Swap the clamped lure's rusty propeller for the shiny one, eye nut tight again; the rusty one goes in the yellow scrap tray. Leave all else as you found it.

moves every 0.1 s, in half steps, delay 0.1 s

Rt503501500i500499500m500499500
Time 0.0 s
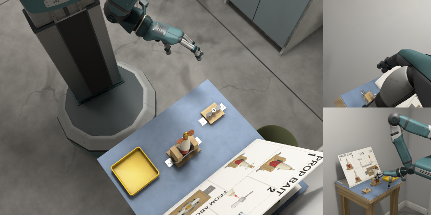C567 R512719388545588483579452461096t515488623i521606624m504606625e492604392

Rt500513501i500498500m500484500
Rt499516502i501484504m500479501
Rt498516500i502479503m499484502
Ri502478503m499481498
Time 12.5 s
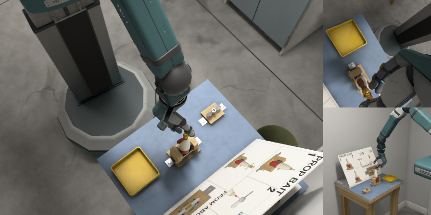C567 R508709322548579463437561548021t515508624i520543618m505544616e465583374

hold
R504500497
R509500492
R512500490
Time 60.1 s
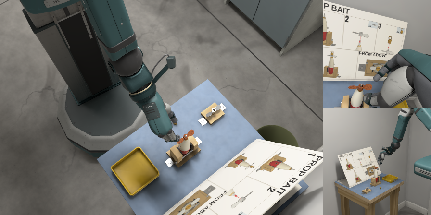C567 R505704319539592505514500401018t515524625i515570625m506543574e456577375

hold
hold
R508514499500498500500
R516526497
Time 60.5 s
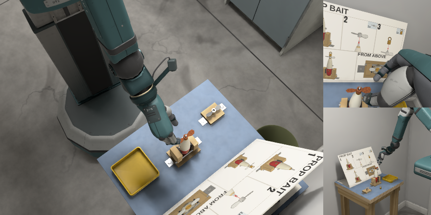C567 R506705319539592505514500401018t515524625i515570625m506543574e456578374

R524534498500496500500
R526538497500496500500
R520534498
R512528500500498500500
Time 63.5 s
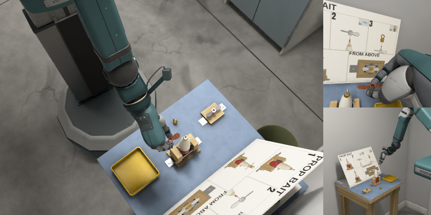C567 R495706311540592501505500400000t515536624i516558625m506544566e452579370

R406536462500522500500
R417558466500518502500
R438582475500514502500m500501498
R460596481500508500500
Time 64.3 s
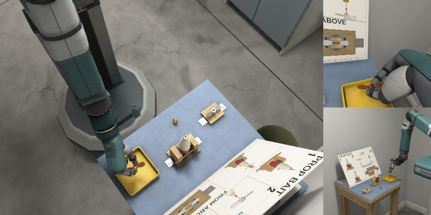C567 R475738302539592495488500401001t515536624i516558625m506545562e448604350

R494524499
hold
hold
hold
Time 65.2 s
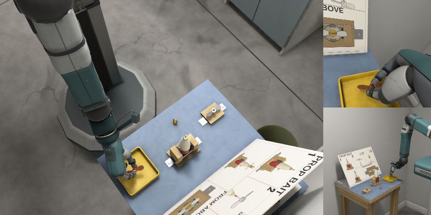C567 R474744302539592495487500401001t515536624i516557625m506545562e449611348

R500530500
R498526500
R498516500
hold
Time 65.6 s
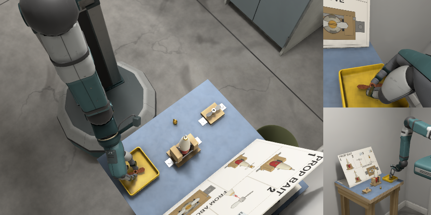C567 R474750302539592495487500401001t515536624i516557625m506545562e449616346

hold
hold
R500498500t501505498i501495498
Rt500501500i500499500
R500498500t500498500i500502500
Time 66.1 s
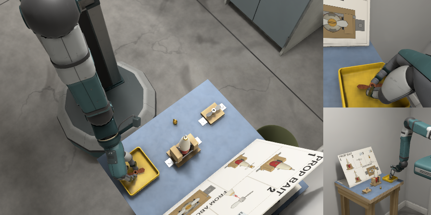C567 R474750302539592495487500401002t515535624i516558625m506545562e449616346

R500494500t500496500i499504500
R500478500t500490500i499510500m500500502
R500462500t500490500i499510500m500497504
R500452500t500493500m500500505
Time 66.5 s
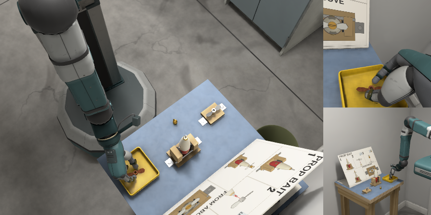C567 R474746302539592495487500401014t515526625i515567626m506544564e449612347

R500452502t500498500i500502500m500500504
R500468500m500500506
Rm500500505
Rm500500505
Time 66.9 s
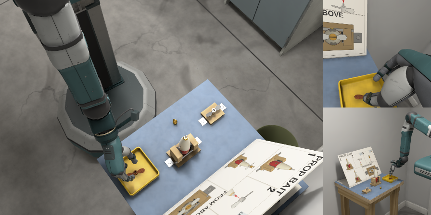C567 R474739302539592495487500401017t515524625i515570626m506543571e448605349

Rm500500502
R503500504m500500502
R509498515500498500500
R518494529500496498500
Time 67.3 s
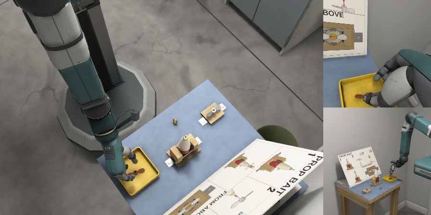C567 R475739303539592495488500401017t515524625i515569626m506543574e449605350

R530490553502492498500
R542488572501490496500
R550486584501486496500
R555486590501484496500
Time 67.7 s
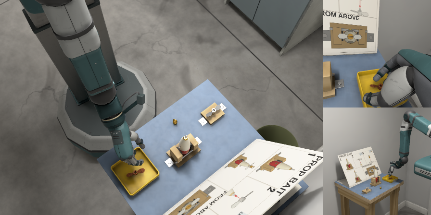C567 R482736318542591499495501400017t515524625i515569626m506543574e455602354

R561486589503484493500
R566490585503484493500
R574492580502482491500
R583496574500482490500
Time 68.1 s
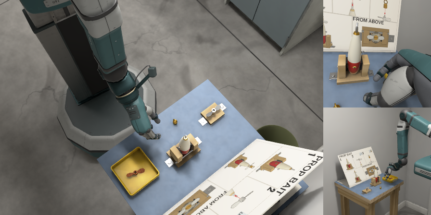C567 R496734336546589505508502400017t515524625i515569626m506543574e466600362

R591502563500482488500
R595506552502484487500
R594512538502488487500
R588514525501490486500
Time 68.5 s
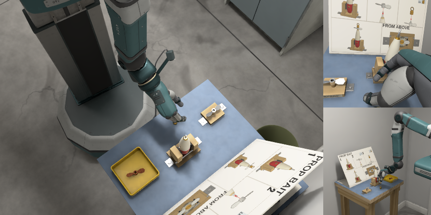C567 R515735347552585511519501402017t515524625i515569626m506543574e478604370

R570512514500494488500
R550508505501496492500
R525504502
R506502501500500498500
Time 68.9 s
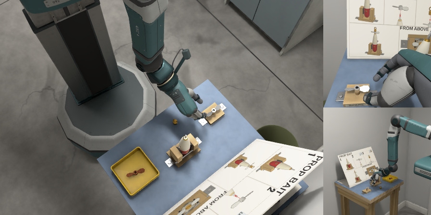C567 R527737349557581513523500403017t515524625i515569626m506543574e483608373

R500500500
hold
R502500500
R513508502500500498500
R523518502501500496500
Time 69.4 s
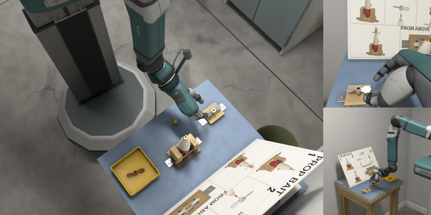C567 R527737349557581513523500403017t515524625i515569626m506543574e484609373

R531526502501498496500
R535530502501498496500
R527530501
R516526501500498498500
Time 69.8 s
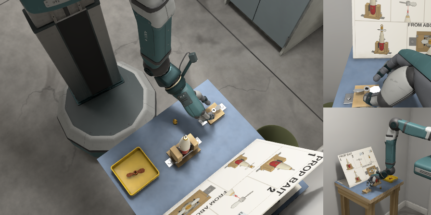C567 R534743350560579515524500403017t515524625i515569626m506543574e487616374

R508516501
hold
hold
hold
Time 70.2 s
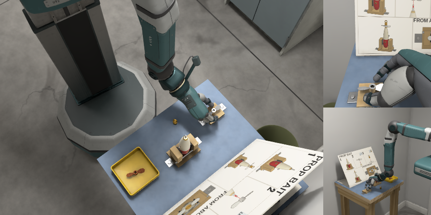C567 R536746350560579515524500403017t515524625i515569626m506543574e488619374

Rt500506500i500495500
hold
Rt500506500i500494500
Rt500505500i500494500
Rt500505500i500494500
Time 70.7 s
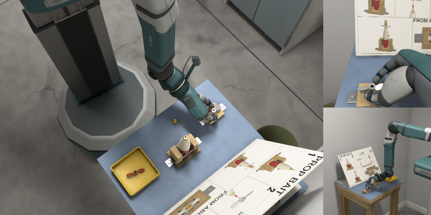C567 R536746350560579515524500403008t515530625i516564626m506543574e488619374

Rt500505500i501494500
Rt500505500i501494500
Rt500500499i501494500
Rt500505498i500496498
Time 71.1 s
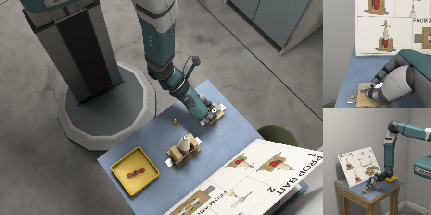C567 R536746350560579515524500403002t515534625i516558626m506543574e488619374

Rt501509497i501493497m500500498
Rt501514496i501490496m500500497
Rm500500497
R500490500i502490496m500500497
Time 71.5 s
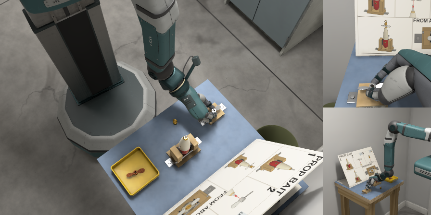C567 R536746350560579515524500403001t515535624i516557626m506544573e488619374

R500472500t501511497m500500497
R495450493500502500500m500500497
R487430484500504500500
R477414474500508500500m500500497
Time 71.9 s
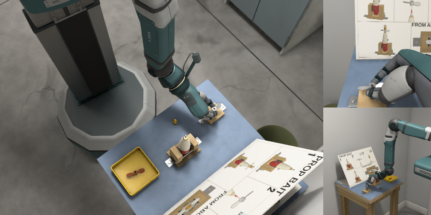C567 R535738348560579514523500403000t515535624i516557625m507544568e485609375

R467406461500510500500
R463402454500512500500m500500497
R461402452500514500500
R456412449500514500500m500500497
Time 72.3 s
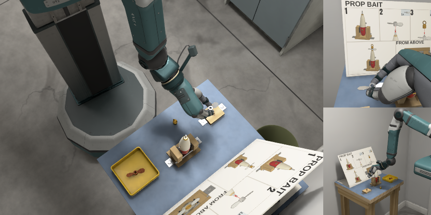C567 R528717340561578509515499401000t515535624i516557625m507544565e473590376

R451428442500516500500
R447452432500518500500
R442480427500520500500
R450504436500516500500
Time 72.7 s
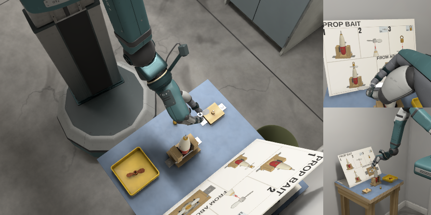C567 R517704327562578501503500400000t515535624i516557625m507544563e462581374

R466520457500510502500
R480522477500506500500
R490512490
hold
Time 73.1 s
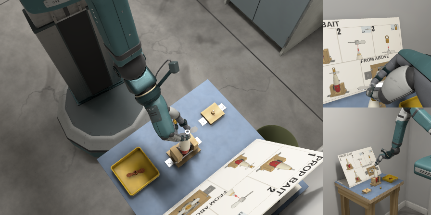C567 R511708319562578497496500400000t515535624i516557625m507544563e461584370

hold
hold
R498506500
R498514502
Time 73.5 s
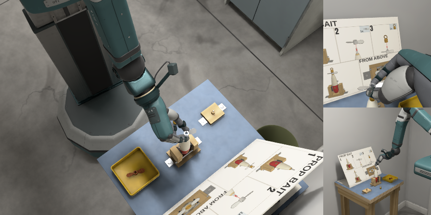C567 R511708318562578497495500400000t515535624i516557625m507544563e461585370

R498520502
R500522500
R500524500
R500524500
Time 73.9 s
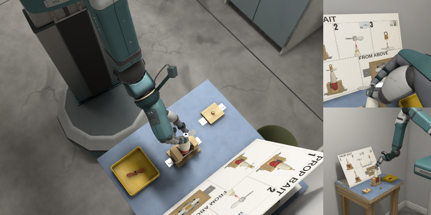C567 R511713319562578497495500400000t515535624i516557625m507544563e463589368

R500514500
hold
Rt502511497m500501500
hold
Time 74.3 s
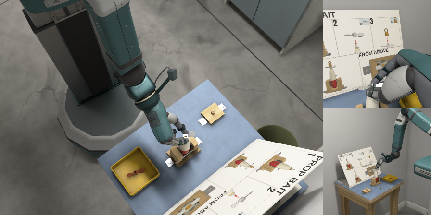C567 R511715319562578497496500400000t515535625i516557625m507544563e464590367

Rt502508498i501492498
Rt500503499i500497499
R500498498t499499500i500501500m500499500
Rt499497500i500503500
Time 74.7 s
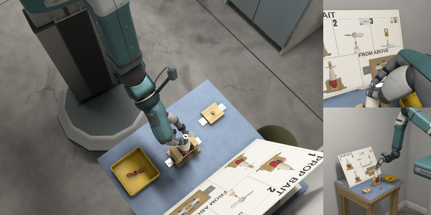C567 R511714319562578497495500400002t515534625i516558626m507545563e463590367

R500496500t500495500i500505500
R500486500t500489499i499511499m500498503
R496476501t500492500i499509500m500499507
R479468506500502500500t500495500
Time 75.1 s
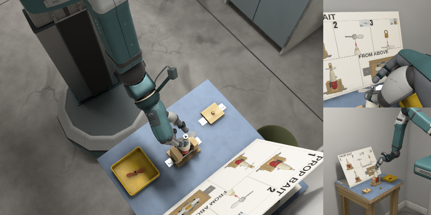C567 R511712319562578497495500400015t515525624i515568625m507542566e462588368

R463466509500506500500m500500506
R461476509500506500500m499502504
R467488506500504500500m499501504
R482496503
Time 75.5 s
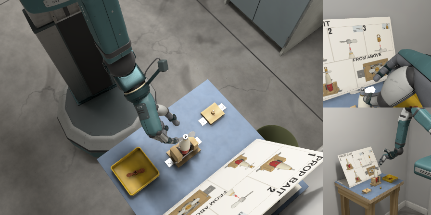C567 R503706320562578494492499400018t515524625i515570626m506544573e458582370

hold
hold
R501498516507498507500
R505496538517494513500
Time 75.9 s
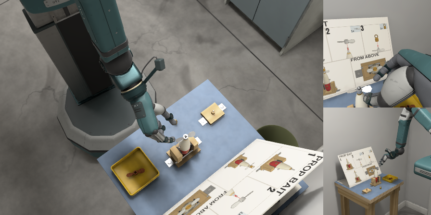C567 R502706322560580496492501400018t515524625i515570626m506543574e457581371

R510496565524488520500
R511504585527482526500
R503534583520482521500
R494566566510486512500
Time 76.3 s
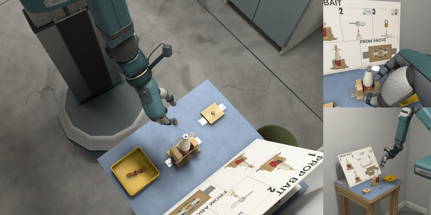C567 R503709338547587516501517401018t515524625i515570626m506543574e458576378

R487594541496492501500
R479606518484498489500
R475608509479502486500
R477600506481502485500
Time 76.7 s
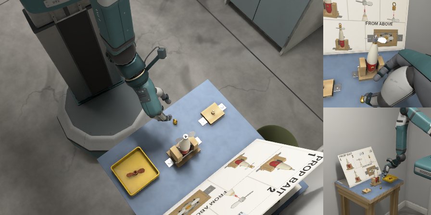C567 R499731344550586510505509401018t515524625i515570626m506543574e469596366

R481578506484502489500
R486552503488502492500
R492526499
R496508499498500498500
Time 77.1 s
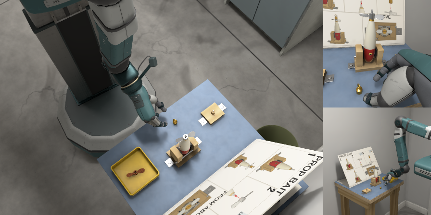C567 R496743344555583503504500400018t515524625i515570626m506543574e472613360

hold
hold
R510510498499500496500
R524520498501500494500
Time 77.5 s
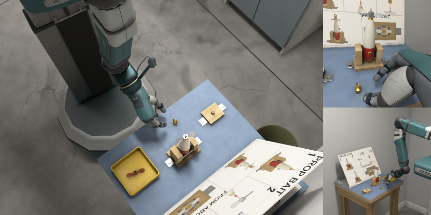C567 R497744344556583502504499400018t515524625i515570626m506543574e473615360

R532528496501500494500
R531532494501500494500
R526532495499500494500
R516526497500498498500
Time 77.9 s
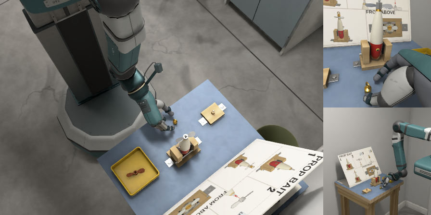C567 R503749343560580503505500400018t515524625i515570626m506543574e476621360

R508514499
R502504500500500500500
hold
hold
Rt499505500i500494500
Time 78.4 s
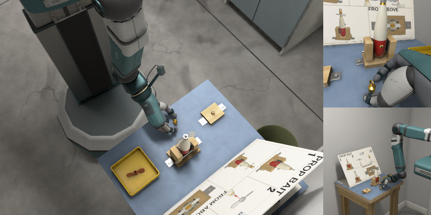C567 R505752343560580503505500400017t516524624i515570626m506543574e477624361

hold
Rt499505500i500494500
Rt499505500i500494500
Rt499505500i500494500
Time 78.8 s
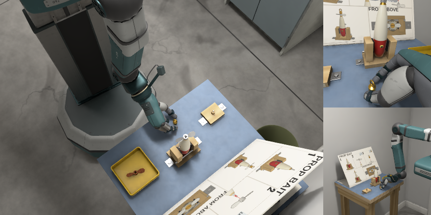C567 R505752343560580503505500400010t516529625i516563626m506543574e477624361

Rt499505500i501493500
Rt499506500i501493500
Rt499506499
Rt499505498i500495498
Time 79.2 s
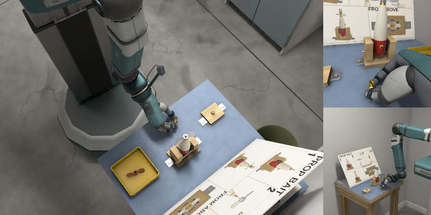C567 R505752343560580503505500400004t516532625i516558627m506543574e477624361

Rt499509497i501491496m500500498
R498500500t500512496i502488495m501500497
R498484500
R500462498t500510497i502491497m500500497
